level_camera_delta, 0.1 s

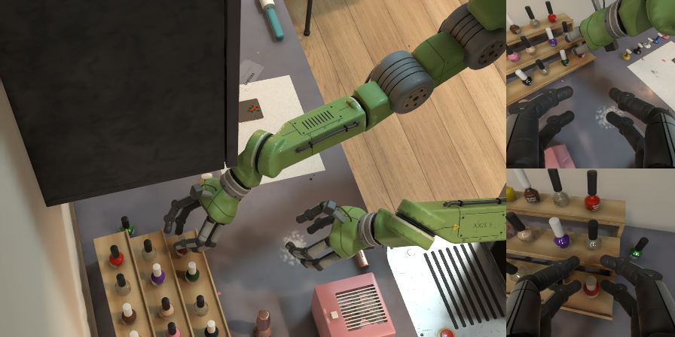R -107 1487 799, -67 65 -37, -49 0 87, 25, tips 18 -21 146, 18 20 146, -18 21 147, -18 -21 146. L 131 1409 758, -70 67 25, 33 0 94, 44, tips 18 30 147, 18 -30 146, -18 -30 146, -18 30 146. Camera 2319, 2 84 54, 100 -3 0

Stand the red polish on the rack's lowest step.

R500500500500500500502t500499500i500502500m500500500r500499500 L500500500500500500499t500500500i500500500m500500500r500500500
